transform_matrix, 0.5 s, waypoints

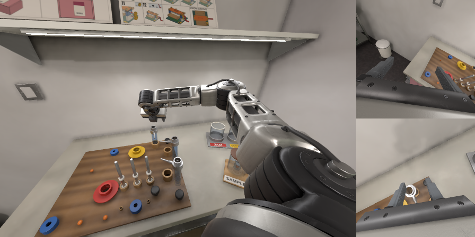R 559 -409 1059, 41 -50 -76, -77 -64 0, 51. L 450 247 1169, 82 -17 -54, -20 -98 1, 110. Base. Head -48 29. Camera 101 -67 1370, 59 -65 -48, -74 -67 0
right matrix: 0.489 -0.768 0.414 0.559 -0.583 -0.640 -0.500 -0.409 0.649 0.003 -0.761 1.059; gripper: 0.051
left matrix: 0.532 -0.198 0.823 0.450 -0.099 -0.980 -0.172 0.247 0.841 0.010 -0.541 1.169; gripper: 0.110
base: 0.000 0.000 0.000
head: -0.834 0.500

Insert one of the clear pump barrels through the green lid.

right matrix: 0.496 -0.759 0.422 0.579 -0.582 -0.651 -0.488 -0.387 0.645 -0.004 -0.764 1.044
left matrix: 0.535 -0.195 0.822 0.450 -0.098 -0.981 -0.168 0.247 0.839 0.009 -0.544 1.168
